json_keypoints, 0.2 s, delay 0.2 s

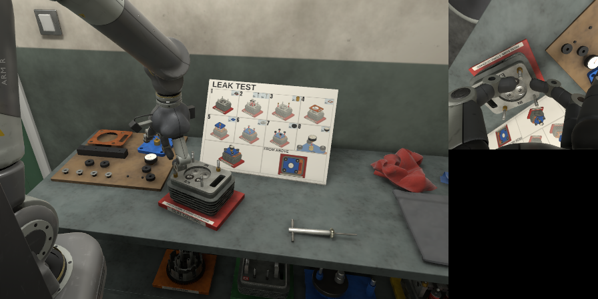R 408 -250 149, 7 3 -100, 93 37 8, 21, tips 0 -23 158, 30 123 159, 0 21 160, -30 125 157. Base. Camera -328 -270 622, 85 -14 -52, -16 -99 0
{"arm": {"points": [399.1, -252.6, 268.8, 388.7, -257.0, 147.6, 426.4, -242.0, 150.7], "thumb": [0.0, -23.4, 158.0], "index": [30.3, 123.0, 158.6], "middle": [0.0, 20.6, 159.9], "ring": [-30.3, 124.7, 156.8]}, "base": [0.0, 0.0, 0.000]}

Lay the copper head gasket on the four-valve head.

{"arm": {"points": [442.0, -230.9, 286.0, 430.7, -231.1, 164.8, 471.0, -223.3, 168.0], "thumb": [0.0, -23.5, 157.3], "index": [30.3, 125.4, 156.2], "middle": [0.0, 20.9, 160.1], "ring": [-30.3, 124.8, 156.7]}}
